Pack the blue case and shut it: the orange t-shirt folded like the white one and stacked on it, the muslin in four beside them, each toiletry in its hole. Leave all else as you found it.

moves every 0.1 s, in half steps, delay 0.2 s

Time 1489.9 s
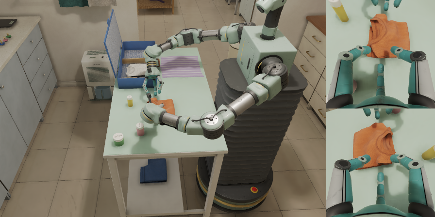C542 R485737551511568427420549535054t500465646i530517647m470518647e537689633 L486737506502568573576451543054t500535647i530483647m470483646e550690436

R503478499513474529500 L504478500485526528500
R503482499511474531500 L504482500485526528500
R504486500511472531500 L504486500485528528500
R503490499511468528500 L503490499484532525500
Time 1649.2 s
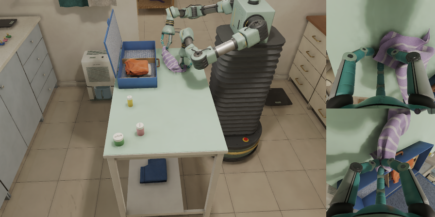C542 R502729675485585450444451433005t500489646i510505646m493504647e556697755 L535751645500600499433499426034t500525647i522488647m478488646e552698578

Lt500495500i496502500m504502500
Lt500494500i496503500m504502500
Lt500494499i496503500m504503500
Lt500493499i495503500m504503500
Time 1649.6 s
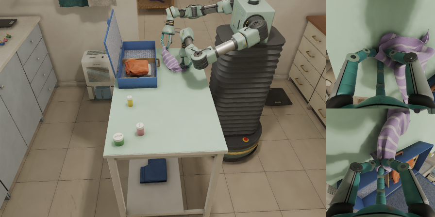C542 R502729675485585450444451433005t500489646i510505646m493504647e556697755 L535751645500600499433499426025t500521647i517490647m483489646e552697578

Lt500499499i495502500m504503500
Li495503500m504503500
Li495503499m504503500
Li495503500m504503500
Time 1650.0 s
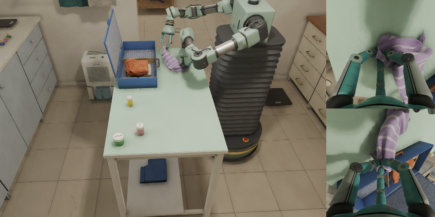C542 R502729675485585450444451433005t500489646i510505646m493504647e556697755 L535751645500600499433499426015t500517647i512493647m487492647e552697578

Li495503500m505502500
Li495503500m505503500
Li493504499m506503499
Li492504498m507503499
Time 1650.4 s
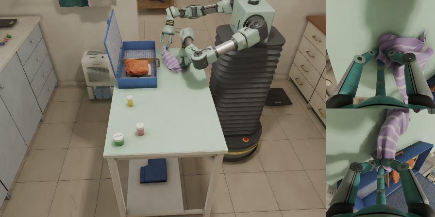C542 R502729675485585450444451433005t500489646i510505646m493504647e556697755 L535751646500600499433499426010t500518647i508495648m491495647e552698578

Li496501498m508503498
Lt500499500i494503497m506502498
Lt500495498i489505494m510504494
Lt500492497i484508491m513506492
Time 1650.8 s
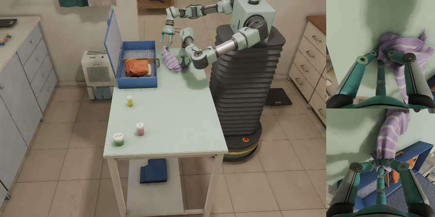C542 R502729675485585450444451433005t500489646i510505646m493504647e556697755 L535751646500600500433500426007t500518647i507497649m492497649e552697578

Lt500492497m514506492
hold
hold
hold
hold
hold
hold
hold
L502502497
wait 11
L501500498
L501496498
L501494498
L502488497
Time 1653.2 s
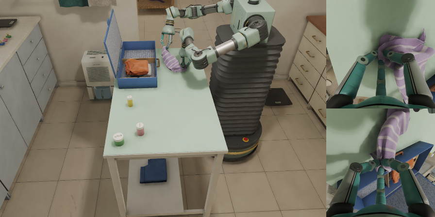C542 R502729675485585450444451433005t500489646i510505646m493504647e556697755 L535751646500600500433500426003t500515646i506499648m493498648e552698578

L502484497m514505492
L502476497i485506492
L501472498
L500468496
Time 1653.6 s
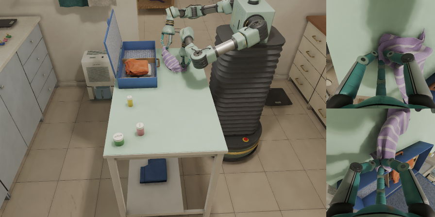C542 R502729675485585450444451433005t500489646i510505646m493504647e556697755 L535749646500600500433499426003t500515646i506499648m493499648e551696578

L500464496
L500462496
L500462496
L500466496
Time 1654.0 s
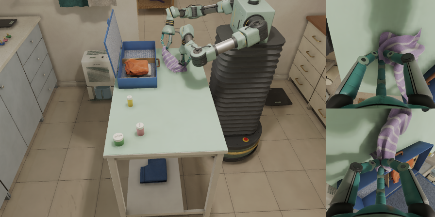C542 R502729675485585450444451433005t500489646i510505646m493504647e556697755 L535744645500600500433499426003t500515646i505499648m493499648e550692577

L500472496
L502480497
hold
hold
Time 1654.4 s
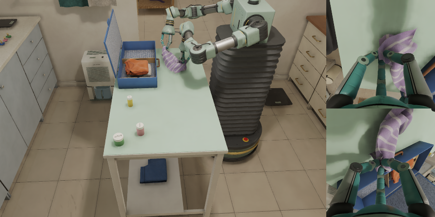C542 R502729675485585450444451433005t500489646i510505646m493504647e556697755 L534739645500600500433499426003t500515646i505499648m493499648e549688577

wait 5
R506494499499504497500 L502492497502504501500
R507490500500506496500 L501486494504508500500
R510488499501510494500 L501480491506512501500
R510486499503512492500 L502476489508514503500e507506481
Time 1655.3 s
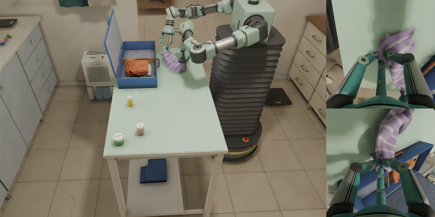C542 R502729675485585450444451433005t500489646i510505646m493504647e556697755 L534739645500600500433500426003t500515646i505499648m493499648e549687576

R510486499501512491500 L502474489508516503500t500494497e507508481
R512482500502514489500 L501472487508518503500
R513482501502514489500 L500470486509520501500
R515480502503516488500 L499468483511522502500
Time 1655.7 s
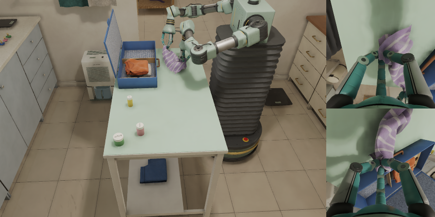C542 R503728675486586452438454437005t500489646i510505646m493504647e556695755 L534735643499600504428502431003t500515646i505499648m493499648e550687573

R516480501501516487500 L499466483512522503500
R518478502502518485500 L498466480512524503500
R519478500502518485500 L497466479512524503500
R520476503502520485500 L498466477512526503500
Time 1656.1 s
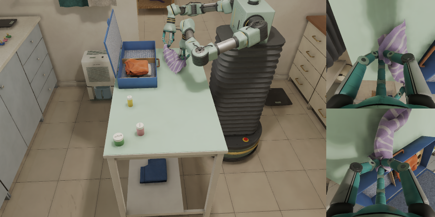C542 R505725675487588454430459442005t500489646i510505646m493505647e555692756 L534731641499600509420504440002t500515646i505499648m493499648e551687569

R521476501502522485500 L494464475511526505500
R522474502502524485500 L495462474511528505500
R525474501502524482500 L492462471512528507500
R527474503502524482500 L491464469512528507500
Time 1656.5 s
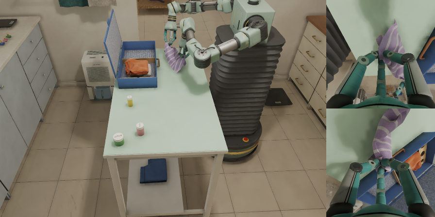C542 R508722676490589456421466450005t500489646i511504646m493505647e554688757 L533726638499599516412507452002t500515646i505500648m493499648e553687564

R528474501502524482500 L490466468512528507500e519514474
R528472501501524484500 L488466467511528509500
R527472503501524484500 L488466467509528508500
R527474503501524484500 L489468469509528508500
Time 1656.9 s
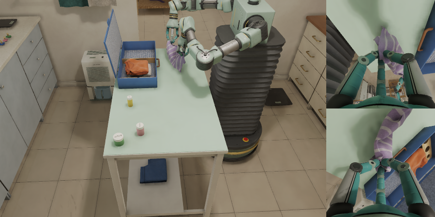C542 R512718676493590458411475461005t500489646i511504646m493505647e553683758 L531720633498597523406506467002t500515646i505500648m493499648e556687559

R527474503502524482500 L492470471509528508500
R525476501502526482500 L493472474509528508500m514506492
R523476500503526483500 L493472477508530510500
R523478500503524483500 L495474478507530511500
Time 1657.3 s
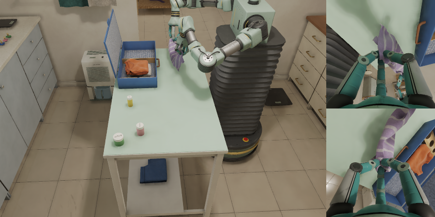C542 R516714677495591459405483474005t500489646i511504646m493505647e553678760 L529715629498596529401503483002t500515646i505500648m493498648e558688555

R522480499503522483500e495482497 L494476480507530511500
R521482501502522485500 L496480481505528510500
R519484500502520485500 L496482483504526509500
R518484502503518488500 L497482486504524509500
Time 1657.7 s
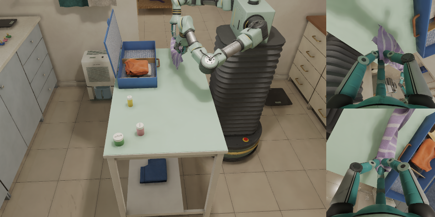C542 R519711677498592461401493487005t500489646i511504646m493505647e553673760 L527711625498594533400498500002t500515646i505500648m494498648e560689552

R516484501502516489500 L499484490504520509500
R514486500504514490500 L499486490503518507500
R510490499501510494500 L501490494502512504500
hold
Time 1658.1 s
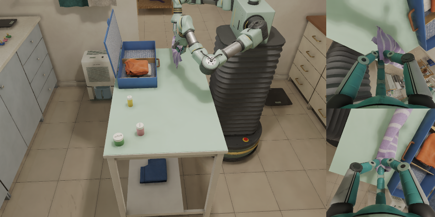C542 R522709677501593462400500498005t500489646i511504646m493505647e552670760 L526708623498593536401492514002t500515646i505500648m494498648e561689551

L501496498
hold
hold
hold
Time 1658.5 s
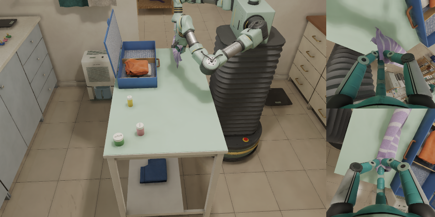C542 R523708677502593463400503502005t500489646i511504646m493505647e552669760 L526708622498593537402491519002t500515646i505500648m494498648e561689551

hold
hold
hold
hold
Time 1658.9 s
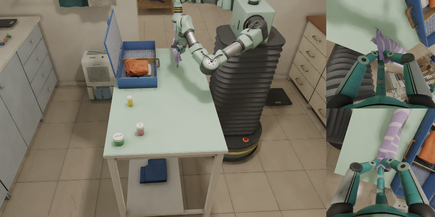C542 R523708677502593463400503502005t500489646i511504646m493505647e552669760 L526708622498593537402491519002t500515646i505500648m494498648e561689551

hold
hold
hold
R509500501500502500500 L507500500
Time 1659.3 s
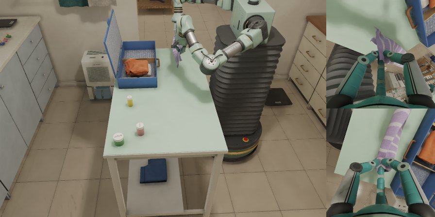C542 R523708677502593463400503502005t500489646i511504646m493505647e552669760 L526708622498593537402491519002t500515646i505500648m494498648e561689551

R513502501501504498500 L512504500
R518506502501506498500 L518506502
R519506500499506497500 L520508503
R519508500499508497500 L521508501
